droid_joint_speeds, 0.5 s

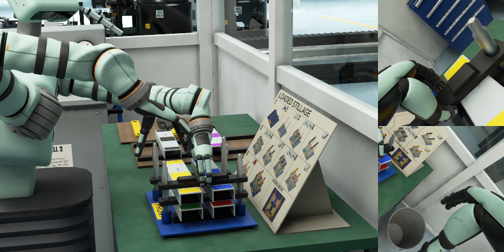R joints 63 146 -59 129 134 -47 17, 334 -446 279, -1 0 -100, 100 0 -1, 81, tips 13 -10 103, 18 89 104, 3 90 105. L joints 85 8 -58 71 98 -75 5, 458 -197 119, 2 0 -100, -2 100 0, 29, tips 13 -18 104, 18 -59 105, 4 -59 106. Torso joints 227. Base. Camera 197 -1641 648, 15 95 -26, 99 -17 -3

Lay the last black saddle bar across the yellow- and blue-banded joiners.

[0.00, 0.00, 0.01, 0.00, 0.00, 0.00, 0.01, 0.00, 0.000, 0.000, 0.000, 0.000, 0.000, 0.000, 0.000, 0.000, 0.000, 0.12, 0.21, 0.06, 0.27, 0.12, -0.14, 0.27, 0.57, 0.000, 0.007, 0.001, 0.000, -0.006, 0.000, 0.000, -0.009, 0.000, 0.000, 0.000, 0.000, 0.000]
